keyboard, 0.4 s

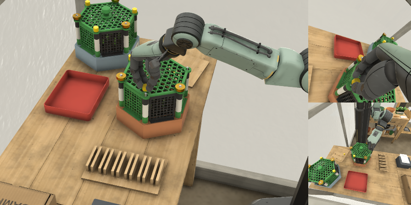R -1 827 1008, 0 100 0, -68 0 73, 7, tips 21 42 148, 30 69 150, 9 67 149, -13 52 68. Camera 1038, 2 67 75, 100 -3 0

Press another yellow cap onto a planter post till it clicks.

> d1 f6 j1 x7
